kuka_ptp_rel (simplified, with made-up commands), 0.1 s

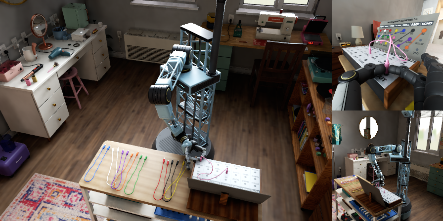R joints -35 87 11 118 -46 -99 65, 335 547 71, 14 99 0, 99 -14 0, 5, tips 0 -17 159, 30 95 176, 0 12 161, -30 95 176. Torso joints 612. Base. Camera 1189 1318 1410, -46 -62 -63, -80 60 0

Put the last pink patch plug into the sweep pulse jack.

GRIP(11.8)
SET_thumb({thumb_x 0.0, thumb_y -2.2, thumb_z -0.1})
SET_middle({middle_x 0.0, middle_y 2.3, middle_z -0.3})
